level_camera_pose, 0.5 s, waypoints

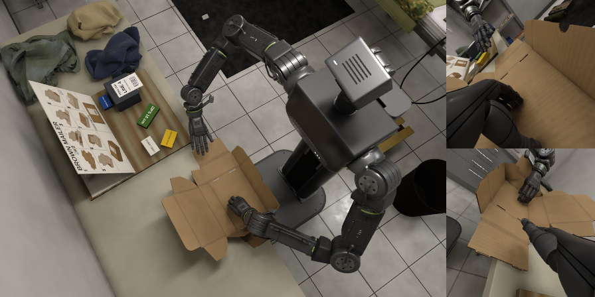R -46 1319 548, 1 100 -6, 22 -6 -97, 24, tips 48 87 63, 22 118 85, 3 128 86, -15 120 83, -33 101 74. L 118 1355 251, -2 100 -1, 56 0 -83, 60, tips 13 -3 104, 18 -76 106, 3 -76 105, -10 -77 102, -23 -78 91. Base. Camera 2189, 3 94 35, 100 -3 0
R488830387501600494522494403024t500500500i500500500m500500500r500500500l500500500 L529839313498600499556500417060t500500500i500500500m500500500r500500500l500500500 B500500500

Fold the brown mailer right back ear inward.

R469843370501600495522495403024t498501500i501502497r500501499l500500499 L530842311502600496557495418045i499503500m500514502
